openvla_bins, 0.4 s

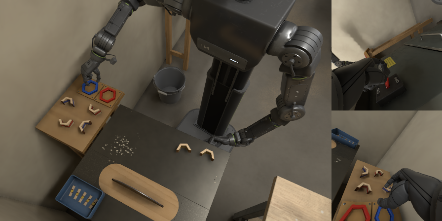R -329 -127 1029, -5 61 79, -82 43 -38, 19, tips 13 17 105, 13 60 105, 5 37 63, -8 34 55, -18 33 50. L 217 208 1171, -66 75 -10, 72 59 -35, 0, tips 28 -65 79, 25 -93 101, 4 -33 53, -8 -31 49, -19 -31 46. Base. Camera 1878, -2 -49 -87

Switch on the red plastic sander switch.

101 112 147 129 134 136 39 128 128 127 128 129 128 128 128 128 128 128 128 128 128 128 128 128 128 128 128 128 0 128 128 128 128 128 128 128 128 128 128 128 128 128 128 128 128 128 128
